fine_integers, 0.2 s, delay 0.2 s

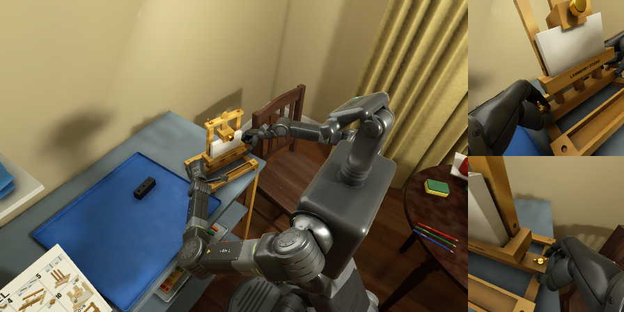R 492 -347 41, 15 51 -85, 96 -29 0, 17, tips 19 25 124, 19 69 126, 7 45 63, -10 43 56, -22 42 51. L 551 -111 56, 20 -52 -83, -76 45 -47, 0, tips 15 -35 124, 16 -56 125, 6 -45 63, -10 -43 56, -22 -42 51. Base. Camera -33 641 1137, 35 -60 -72, -82 -56 7
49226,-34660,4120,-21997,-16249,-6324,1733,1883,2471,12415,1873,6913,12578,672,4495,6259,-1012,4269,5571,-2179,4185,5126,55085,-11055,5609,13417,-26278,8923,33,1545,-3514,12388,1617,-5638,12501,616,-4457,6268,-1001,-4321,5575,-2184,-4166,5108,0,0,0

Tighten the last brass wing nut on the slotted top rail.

49672,-35046,4244,-21847,-16412,-6245,214,2212,5687,11210,2008,3594,11192,672,4497,6250,-1025,4296,5531,-2123,4140,5171,55079,-11528,5709,13694,-26261,9034,194,1529,-3403,12389,1603,-5742,12506,609,-4454,6250,-1013,-4350,5551,-2123,-4092,5138,-10,12,4
